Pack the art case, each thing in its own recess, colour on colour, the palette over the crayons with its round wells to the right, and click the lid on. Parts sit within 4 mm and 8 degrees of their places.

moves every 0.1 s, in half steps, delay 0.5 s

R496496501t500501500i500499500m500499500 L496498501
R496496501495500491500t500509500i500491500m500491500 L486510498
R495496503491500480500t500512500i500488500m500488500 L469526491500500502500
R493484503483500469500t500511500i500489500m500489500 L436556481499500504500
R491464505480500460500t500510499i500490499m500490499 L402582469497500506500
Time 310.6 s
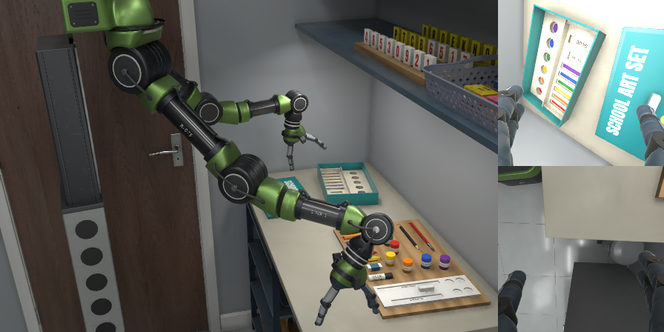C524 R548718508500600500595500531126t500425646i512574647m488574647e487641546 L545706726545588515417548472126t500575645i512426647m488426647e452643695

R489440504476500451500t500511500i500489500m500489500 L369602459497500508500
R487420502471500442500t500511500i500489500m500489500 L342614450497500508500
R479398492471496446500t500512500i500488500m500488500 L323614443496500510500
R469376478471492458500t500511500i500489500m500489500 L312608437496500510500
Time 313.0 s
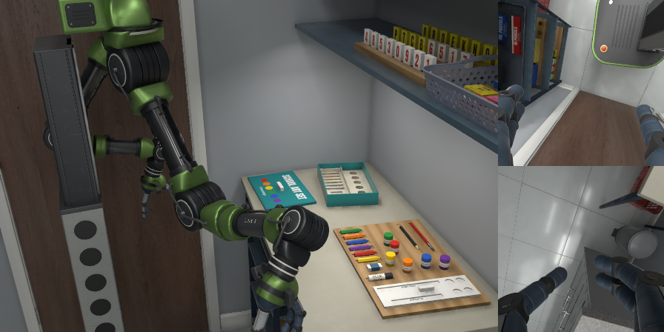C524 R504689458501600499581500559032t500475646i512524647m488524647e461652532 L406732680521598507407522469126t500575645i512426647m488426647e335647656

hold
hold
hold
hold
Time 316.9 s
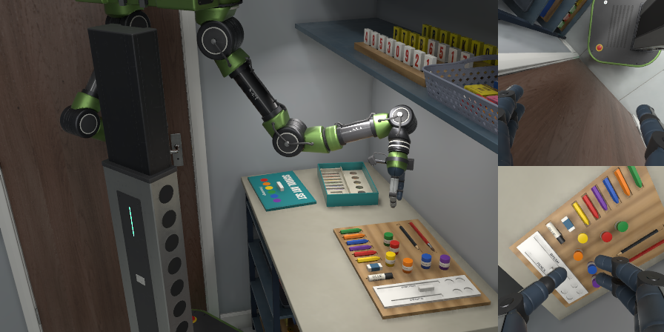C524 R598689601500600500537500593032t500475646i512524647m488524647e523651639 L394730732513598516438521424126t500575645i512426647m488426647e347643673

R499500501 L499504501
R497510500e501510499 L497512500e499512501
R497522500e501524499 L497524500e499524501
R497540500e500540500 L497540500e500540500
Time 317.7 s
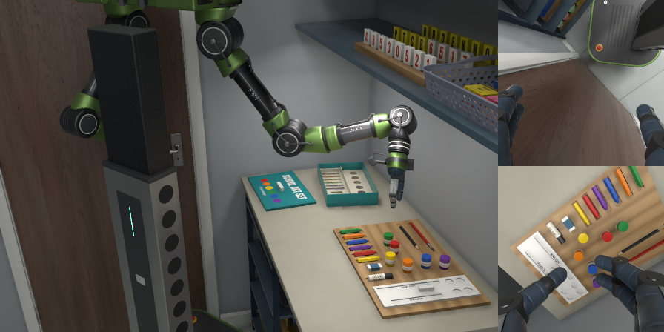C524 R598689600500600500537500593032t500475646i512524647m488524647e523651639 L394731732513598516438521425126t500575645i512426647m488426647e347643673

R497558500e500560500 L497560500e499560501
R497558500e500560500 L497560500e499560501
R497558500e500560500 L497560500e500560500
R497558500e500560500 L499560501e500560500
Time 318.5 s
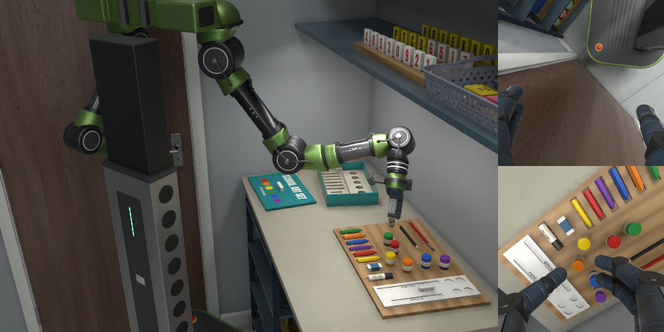C524 R598706600500600500537500593032t500475646i512524647m488524647e523667639 L394748732513598516438521425126t500575645i512426647m488426647e347659674

R497558500e500560500 L497560500e499560501
R497556500e500560500 L499558501e499560501
R497554500e501558499 L499556501e497558500
R499544501e503556500 L499546501e497556497
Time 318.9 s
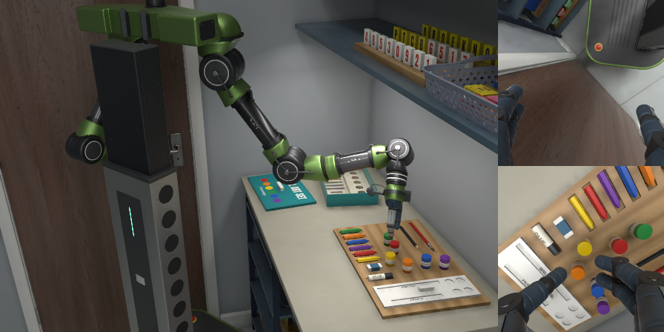C524 R598715600500600500537500593032t500475646i512524647m488524647e523676639 L394757732513598516438521425126t500575645i512426647m488426647e347668674

R499532501e503544500 L497534500e497544497
hold
hold
hold
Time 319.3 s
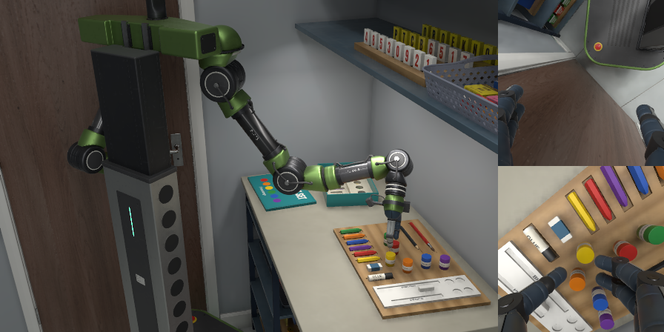C524 R598724600500600500537500593032t500475646i512524647m488524647e523685639 L394766732513598516438521425126t500575645i512426647m488426647e347677674

hold
R495500490500502500500 L499502501
R491500481
R490502475500504500500
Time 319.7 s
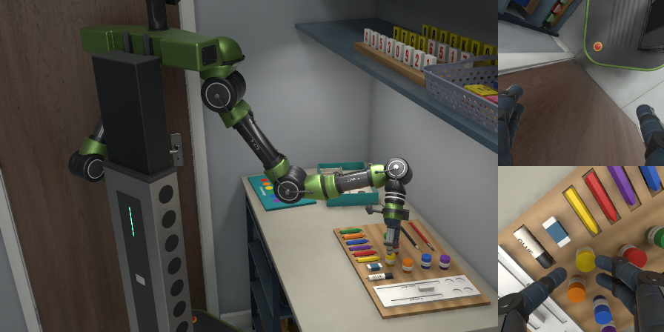C524 R598730600500600500537500593032t500475646i512524647m488524647e523693639 L394772732513598516438521425126t500575645i512426647m488426647e347684673

R490502475
hold
R494500492500502500500
hold
hold
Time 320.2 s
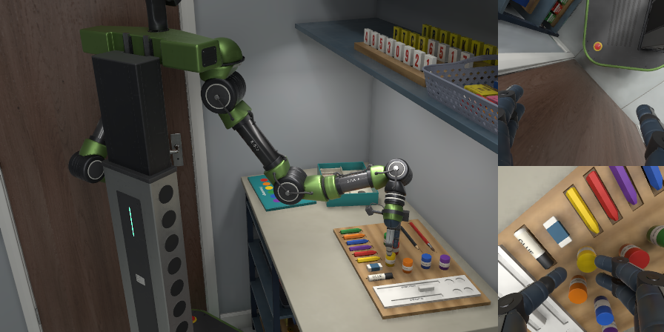C524 R598731599500600500537500593032t500475646i512524647m488524647e523693638 L394772732513598516438521425126t500575645i512426647m488426647e347685673

hold
R503504511
R508512524
R512524532
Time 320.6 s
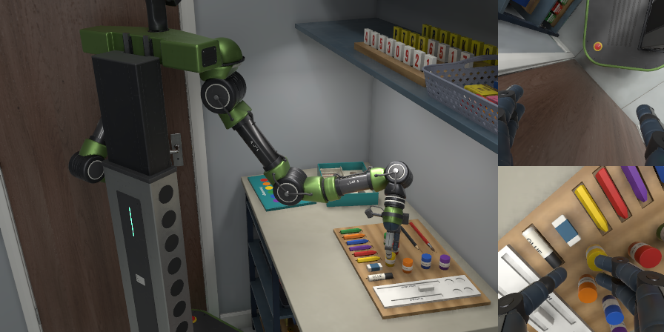C524 R597731596500600500538500592032t500475646i512524647m488524647e523693637 L394772732513598516438521425126t500575645i512426647m488426647e347685673

R512532532
R507536525
R504532514
R500522506
R499512501
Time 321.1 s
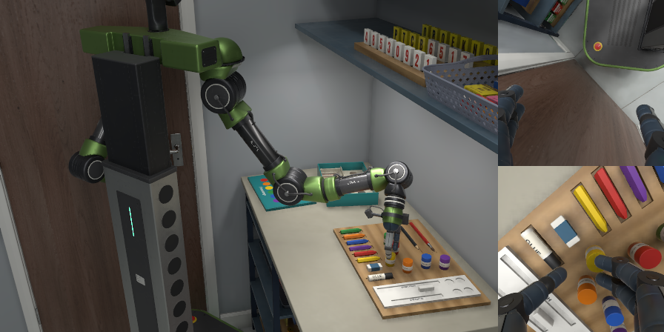C524 R597732597500600500539500592032t500475646i512524647m488524647e523693638 L394772732513598516438521425126t500575645i512426647m488426647e347685673

hold
hold
hold
Rt500504500i500495500m500495500
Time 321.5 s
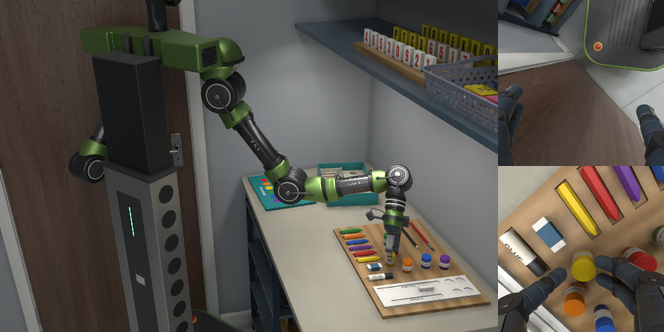C524 R599737601500600500539500592032t500475646i512524647m488524647e523693639 L394772732513598516438521425126t500575645i512426647m488426647e347685673

Rt500505500i500494500m500494500
Rt500505500
Rt500505500i500494500m500494500
Rt500501499i500498499m500498499
Rt500505498i500496498m500496498
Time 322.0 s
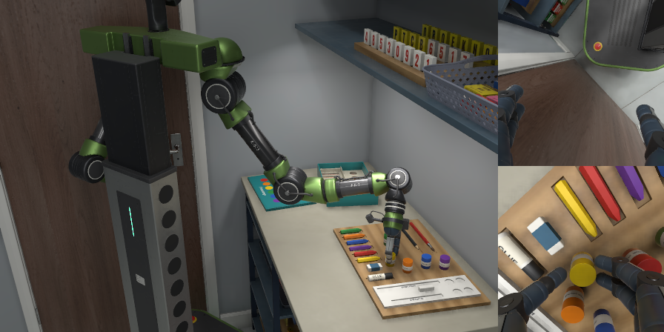C524 R599739601500600500539500592032t500475646i512524647m488524647e523694639 L394772732513598516438521425126t500575645i512426647m488426647e347685673

Rt500509496i500493497m500493497
Rt500512496i500491497m500492497
R499494501499500499500
R499476501497500497500
R498454509495500493500t500510497m500492497
R497428533495494488500
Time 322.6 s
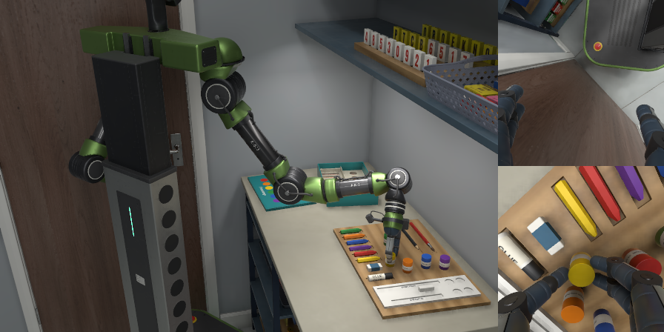C524 R599739601500600500539500592023t500479646i512519647m488519647e523694639 L394772732513598516438521425126t500575645i512426647m488426647e347685673

R496414564493486483500
R496420606495474485500
R496440642497466489500
R497464667500460494500
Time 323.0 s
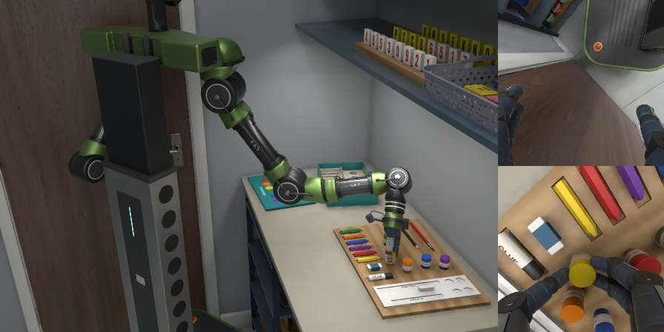C524 R599738601500600500539500592021t500480645i512519646m488519646e523694639 L394772732513598516438521425126t500575645i512426647m488426647e347685673

R499482677500458497500
R499492680500458500500
R498496681500458500500
R498498681500458500500
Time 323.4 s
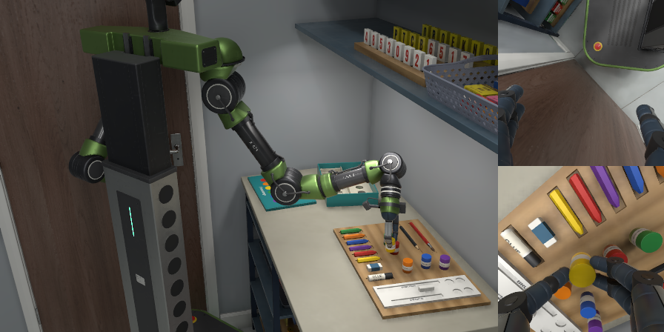C524 R599727608508600497534500594021t500480645i512519646m488518646e520696643 L394772732513598516438521425126t500575645i512426647m488426647e347685673

R497500683501458501500
R497498683501458501500
R497498683501458501500
R498498681500458503500
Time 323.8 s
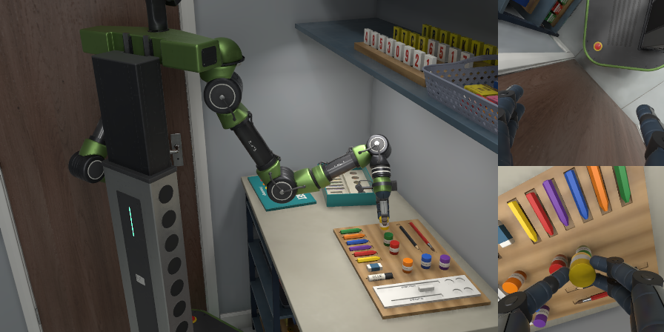C524 R599723634511599498513501599021t500480645i512519646m488518646e515699653 L394772732513598516438521425126t500575645i512426647m488426647e347685673

R498498681500456503500
R500498683499456507500
R500498683498456509500
R500498683498458511500
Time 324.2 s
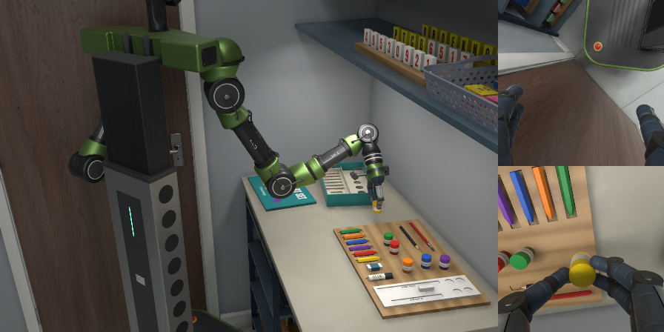C524 R600723662510599500491501600021t500480645i512519646m488518646e514699662 L394772732513598516438521425126t500575645i512426647m488426647e347685673

R498498681496458510500
R498498681498458509500
R498498679497458506500
R497500670499460504500
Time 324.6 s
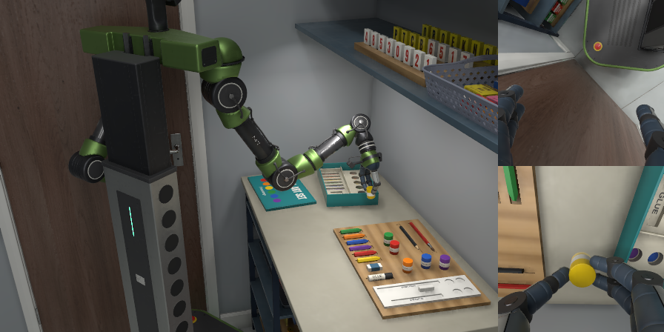C524 R600723689508600501469501595021t500480645i512519646m488518646e516697672 L394772732513598516438521425126t500575645i512426647m488426647e347685673

R498504654500464503500
R498510622501472501500
R496516585503480500500
R498514547501488499500
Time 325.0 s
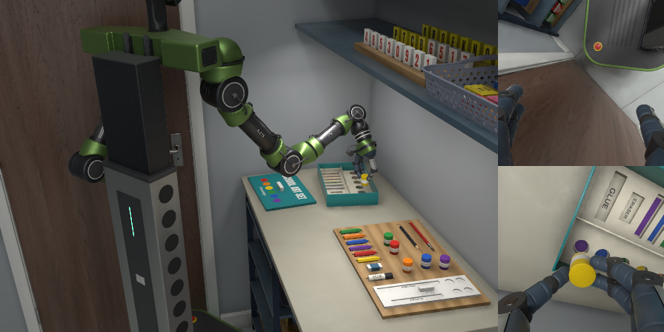C524 R600723717502600500449501586021t500480645i512519646m488518646e520689686 L394772732513598516438521425126t500575645i512426647m488426647e347685673

hold
R499502507
hold
hold
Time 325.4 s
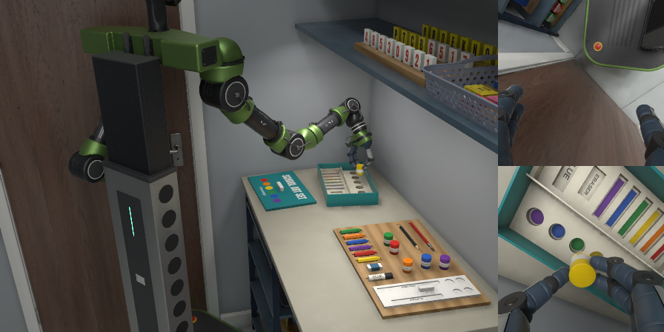C524 R600724742500600499433500574021t500480645i512519646m488518646e524679699 L394772732513598516438521424126t500575645i512426647m488426647e347685673

hold
hold
hold
R498498496
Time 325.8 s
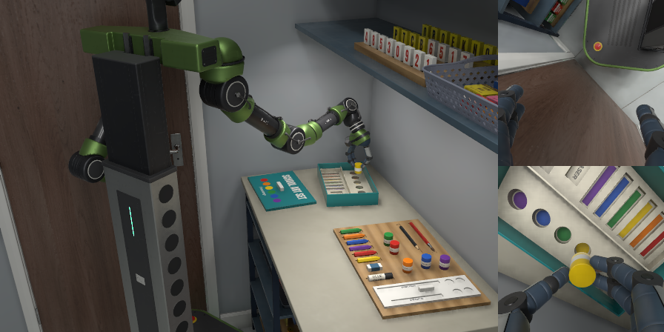C524 R600726748500600500429500570021t500480645i512519646m488518646e524677702 L394772732513598516438521425126t500575645i512426647m488426647e347685673

hold
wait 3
R496504499501500493500
R491512498502500486500
R489524498503500476500
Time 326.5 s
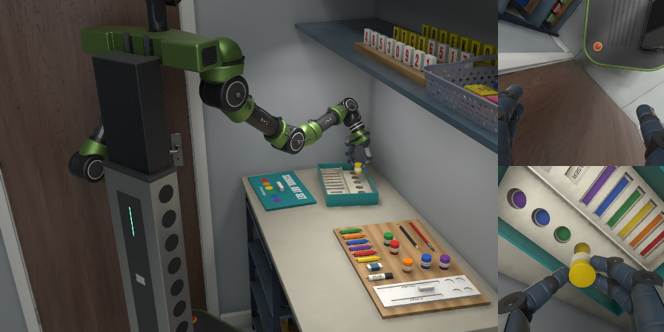C524 R600726748500600500429500570021t500480645i512519646m488518646e524677702 L394772732513598516438521424126t500575645i512426647m488426647e347685673

R486534498503500470500
R489544498503500473500
R490550499502500480500
R494544500
R497534500
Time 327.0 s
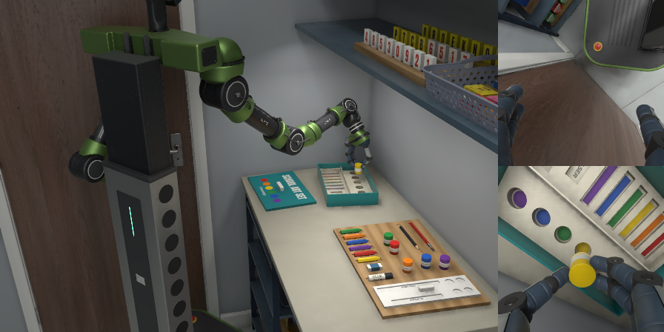C524 R600727747503600500429502570021t500480645i512519646m488518646e523678701 L394772732513598516438521424126t500575645i512426647m488426647e347685673

R496520499
R491512498500500500500
R494506497499500507500
R500506497499500516500
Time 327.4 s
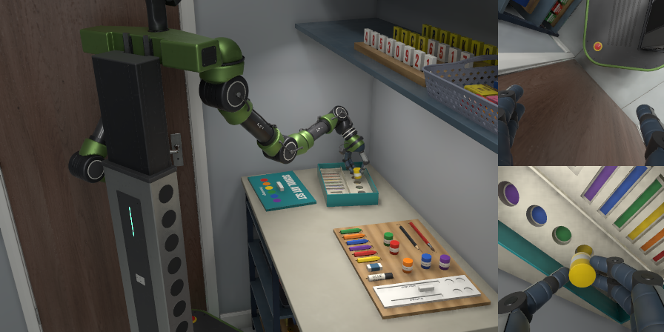C524 R599733747516599501430511570021t500480645i512519646m488518646e517685698 L394772732513598516438521424126t500575645i512426647m488426647e347685673

R508508500500500524500
R513512498500500527500
R511512499501500525500
R510512498501500520500
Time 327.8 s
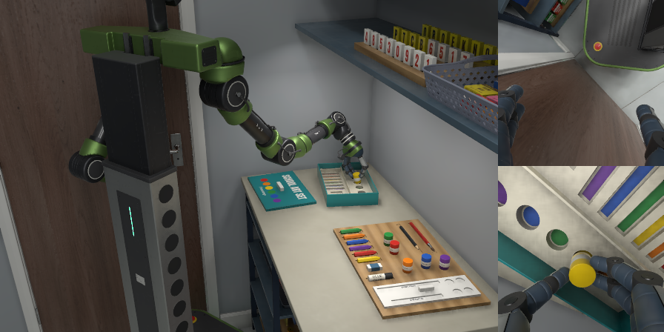C524 R599737747518598501430512570021t500480645i512519646m488518646e515686697 L394772732513598516438521424126t500575645i512426647m488426647e347685673

R504508498
R501504499499500507500
hold
hold
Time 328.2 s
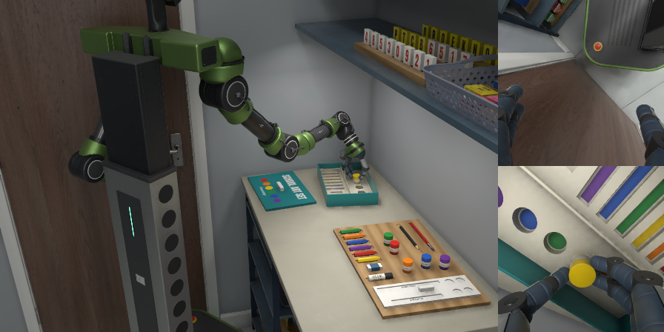C524 R599739747509600501429506570021t500480645i512519646m488518646e520682699 L394772732513598516438521424126t500575645i512426647m488426647e347685673

R499500499500500500500
hold
Rt500507498i500493498m500494499
Rt500502499i500498499m500498499
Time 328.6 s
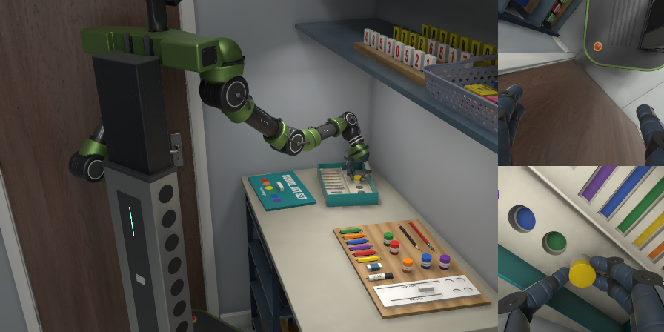C524 R600741747500600501429499570021t500480645i512519646m488518646e524678701 L394772732513598516438521424126t500575645i512426647m488426647e347685673

Rt500499500i500501500m500501500
Rt500498500i500502500m500502500
Rt500498500i500502500m500502500
hold
R499496499
R497478497
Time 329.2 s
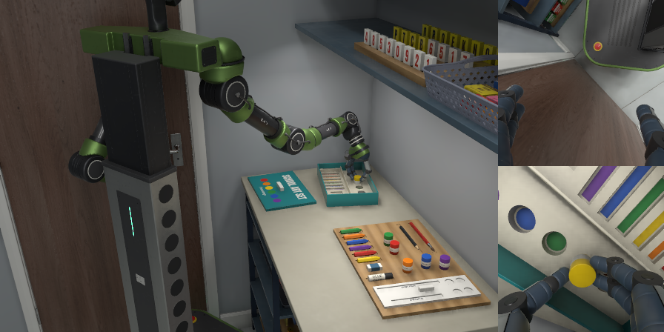C524 R600741747499600501429499570023t500479645i512519646m488519646e524677701 L394772732513598516438521424126t500575645i512426647m488426647e347685673

R498458490
R500434465
R503422430
R506430389i500501500m500501500
R508448357
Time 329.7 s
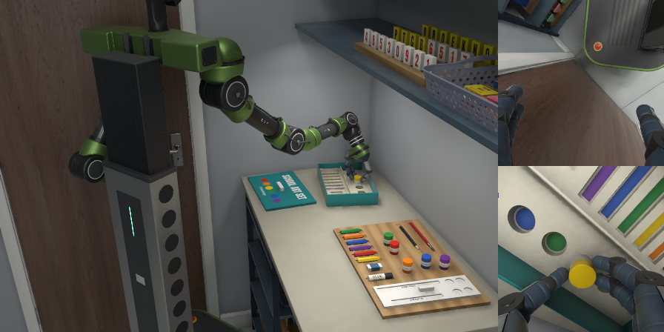C524 R600741747499600501429499570027t500477645i512521647m488521646e524677701 L394772732513598516438521424126t500575645i512426647m488426647e347685673

R508470335t500499500
R509484325i500501500
R509492323500498500500
R511496321
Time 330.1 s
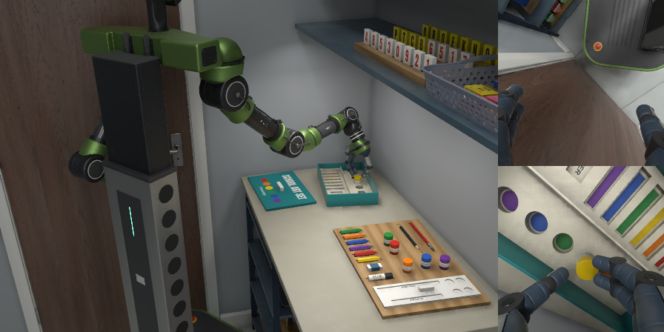C524 R600733744500600501429499570027t500477645i512521647m488521646e523680698 L394772732513598516438521424126t500575645i512426647m488426647e347685673

R511498321497498500500
R509498320
R509498320
R508498321499498499500
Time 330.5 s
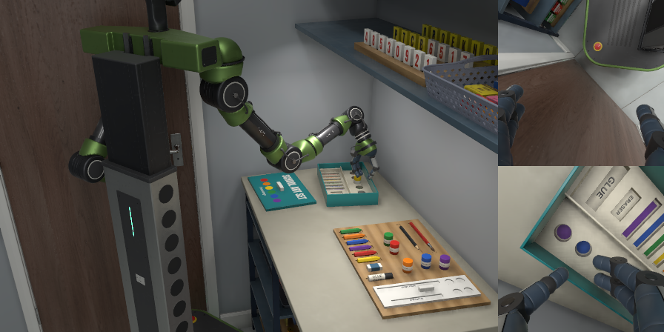C524 R602727721500600502429499570028t500477645i512522647m488522646e520690686 L394772732513598516438521425126t500575645i512426647m488426647e347685673

R509498323
R509498323
R509498323
R508498321
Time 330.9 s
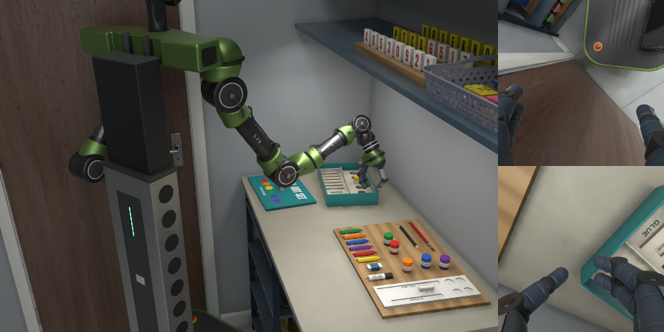C524 R604727694499600501428499570029t500477645i512523647m488522646e516696673 L394772732513598516438521424126t500575645i512426647m488426647e347685673

R509498323499498499500
R511498321
R509498323
R509498320
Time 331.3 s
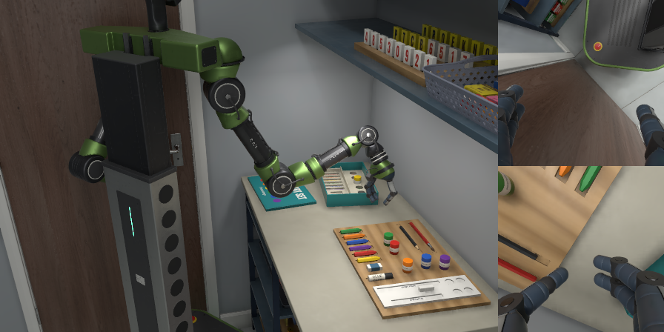C524 R605727667500600501428499569029t500477645i512523647m488522646e513700662 L394772732513598516438521425126t500575645i512426647m488426647e347685673

R508498321
R508500324
R508506335
R507514352
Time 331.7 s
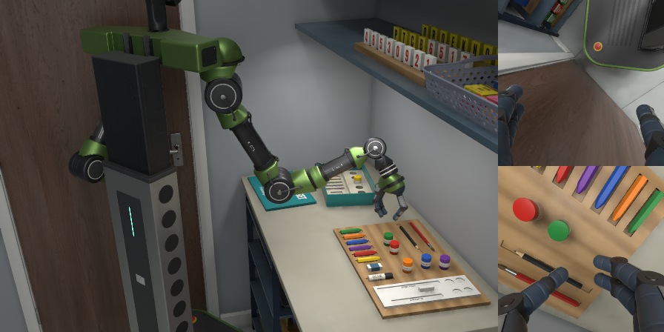C524 R607727640500600501427499569029t500477645i512523647m488522646e513700653 L394772732513598516438521425126t500575645i512426647m488426647e347685673

R506524389
R502530426499498499500
R499524462
hold
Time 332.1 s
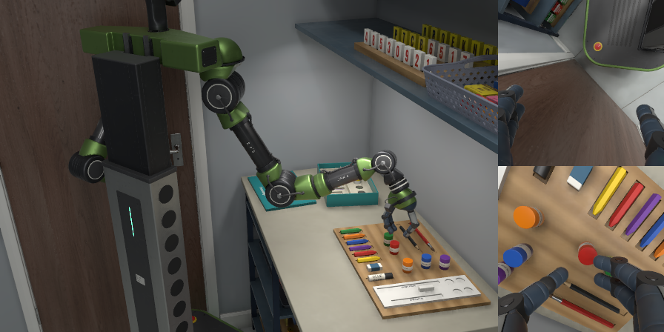C524 R609727613500600501427499568029t500476645i512523647m488522646e516698643 L394772732513598516438521425126t500575645i512426647m488426647e347685673

hold
hold
hold
hold
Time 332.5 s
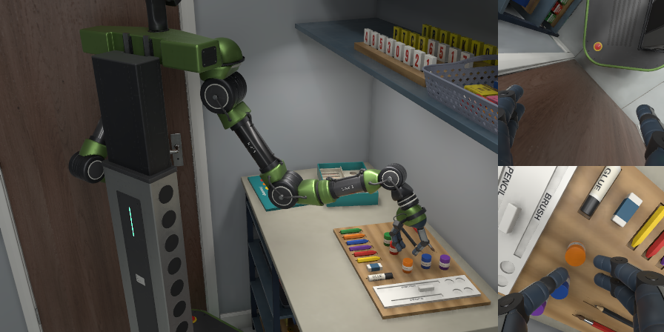C524 R610730593500600501427499568029t500476645i512523647m488522646e519695635 L394772732513598516438521425126t500575645i512426647m488426647e347685673

hold
R500498503
hold
hold
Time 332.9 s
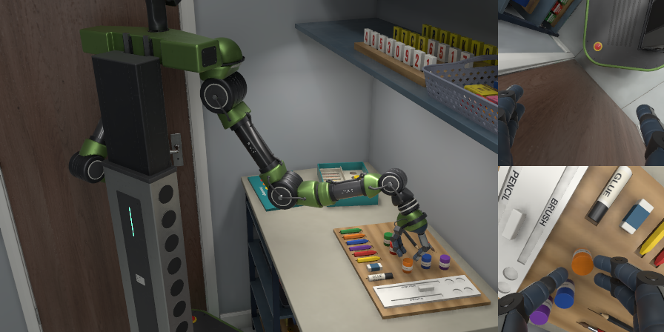C524 R610732591500600500426500568029t500476645i512523647m488522646e519695634 L394772732513598516438521425126t500575645i512426647m488426647e347685673

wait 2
R497514503t500498500i500502500m500502500
R499528504
R499538504
R499536504
R499524501
hold
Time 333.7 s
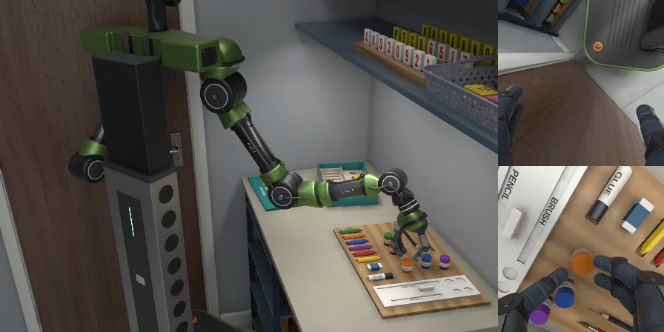C524 R610732592500600500426500568029t500476645i512523647m488522646e519695634 L394772732513598516438521425126t500575645i512426647m488426647e347685673

hold
hold
hold
Rt500503500i500496500m500496500
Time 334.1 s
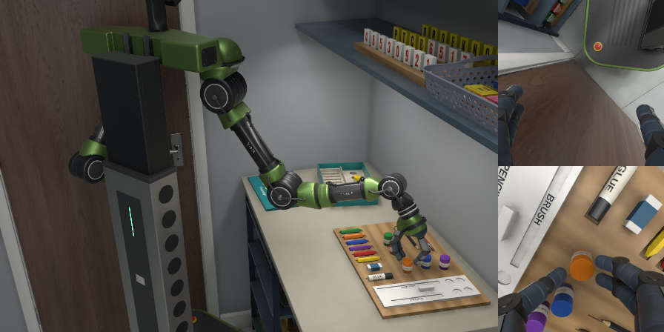C524 R610737592500600500426500568033t500475645i512525647m488524647e518696635 L394772732513598516438521425126t500575645i512426647m488426647e347685673

Rt500504500i500495500m500495500
Ri500495500
Rt500504501i500495500m500495500
Rt500504501i500495500m500495500
Rt500499500i500499500m500498500
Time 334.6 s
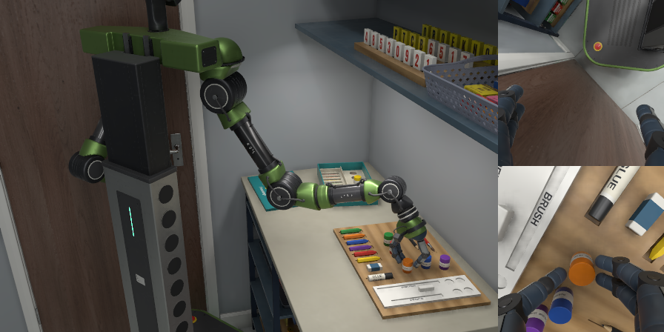C524 R610739592500600500426500568033t500475645i512525647m488524647e518696635 L394772732513598516438521425126t500575645i512426647m488426647e347685673

Rt500503498i500497499m500497499
Rt500508497i500494498m500495498
R499496501t500512496i500492497m500493497
R499476501
R498452509i500491497m500492497
R496426537
